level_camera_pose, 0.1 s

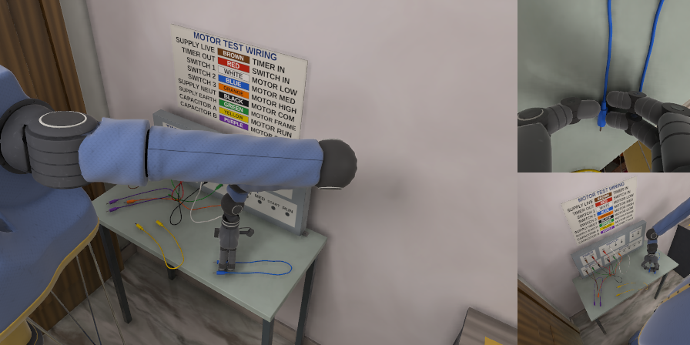R -81 1175 1002, -10 99 -10, 8 -9 -99, 7, tips 0 -16 158, 15 13 160, -15 14 160. Camera 1178, 2 61 79, 100 -3 0
R480794501490599490508491401007t500500500i500500500m500500500

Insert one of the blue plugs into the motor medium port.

Rt500498500i500496500m500502500
